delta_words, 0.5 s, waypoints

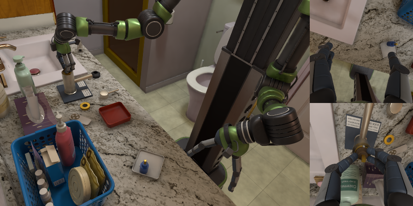R -341 624 875, 4 100 -3, 74 -5 -67, 20, tips 0 -16 146, 12 21 146, -12 21 147. L 241 561 352, -27 94 -21, -78 -9 62, 126, tips 0 75 145, 12 -74 147, -12 -74 147. Base. Camera 776, 9 67 74, 99 -13 0

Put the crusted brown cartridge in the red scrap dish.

R up 9 tipaway 0 close 20t500522489i500481494m500479492 L left 1 B500500500
